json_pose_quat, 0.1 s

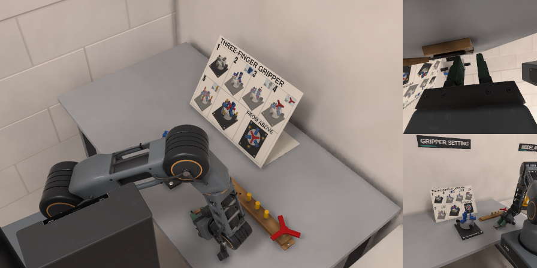R 17 -329 37, 81 12 -58, -14 99 1, 28. Base. Camera -637 24 1162, 61 -34 -72, -49 -87 -1
{"arm": {"position": [0.017, -0.329, 0.037], "rotation": [0.459, -0.061, 0.885, 0.036], "gripper": 0.028}, "base": [0.000, 0.000, 0.000]}

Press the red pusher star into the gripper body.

{"arm": {"position": [-0.002, -0.344, 0.057], "rotation": [0.410, -0.142, 0.899, 0.064], "gripper": 0.040}}
